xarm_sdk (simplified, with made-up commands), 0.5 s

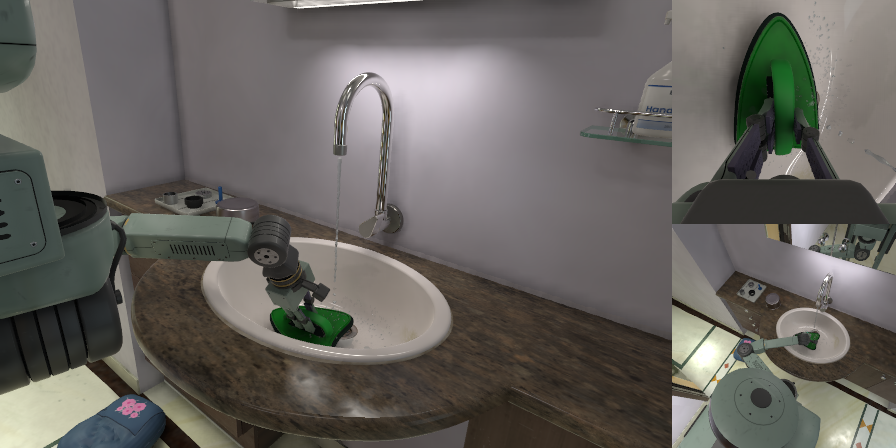R 690 91 763, 46 6 -89, 88 13 46, 21. Base. Camera 138 -419 1269, 73 58 -36, 63 -77 4
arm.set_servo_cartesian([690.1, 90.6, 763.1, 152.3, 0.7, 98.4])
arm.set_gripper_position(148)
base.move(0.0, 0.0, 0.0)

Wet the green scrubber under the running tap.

arm.set_servo_cartesian([690.0, 97.7, 762.9, 152.3, 0.7, 98.4])
arm.set_gripper_position(0)
